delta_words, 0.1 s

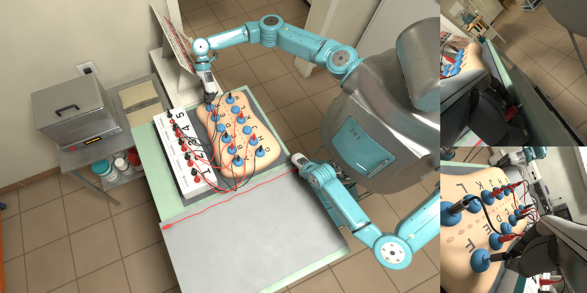R -88 927 680, -25 95 -21, 49 -6 -87, 0, tips 13 43 123, 17 51 125, 6 45 63. L 280 1042 409, 0 100 0, 41 0 -91, 11, tips 18 -29 106, 18 -66 107, 7 -43 74. Base. Camera 1896, -3 89 45, 100 3 0

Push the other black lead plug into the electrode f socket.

R down 2 open 1t504518492i504481491m500500500 L right 0 close 1t500500500i500499500 B500500500
